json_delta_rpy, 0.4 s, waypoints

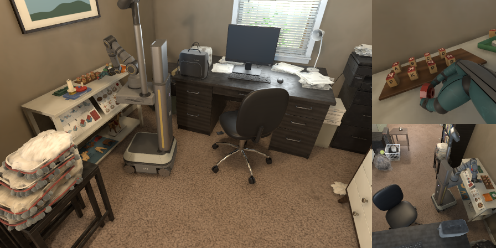R 488 -177 837, 69 50 -52, 59 -81 0, 15, tips 12 20 104, 13 58 105, 5 38 52. Base. Camera -591 1682 1644, 11 -82 -56, -99 -13 0

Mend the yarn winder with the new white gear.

{"arm": {"position": {"x": -0.7, "y": -0.2, "z": -3.0}, "rotation": {"roll": -2.6, "pitch": -1.0, "yaw": 0.0}, "grip": 0.00, "thumb": {"thumb_x": 0.4, "thumb_y": 8.4, "thumb_z": -1.8}, "index": {"index_x": 1.1, "index_y": -8.8, "index_z": -1.8}, "middle": {"middle_x": 0.0, "middle_y": 0.0, "middle_z": -0.1}}, "base": {"forward": 0.0, "left": -0.2, "turn_left": 0.0}}
